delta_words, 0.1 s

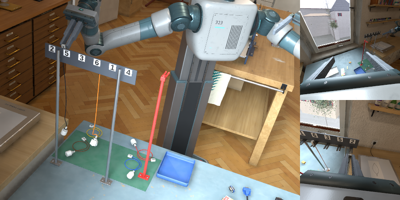R -236 594 1283, -27 58 -77, -95 -1 32, 13. L 633 460 1332, -68 36 -63, -71 -11 70, 128. Camera 1895, 8 53 85, 99 -15 0

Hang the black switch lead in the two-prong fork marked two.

R left 3 up 4 near 1 tipnear 1 cw 1 tipright 1 close 13 L right 0 tipaway 0
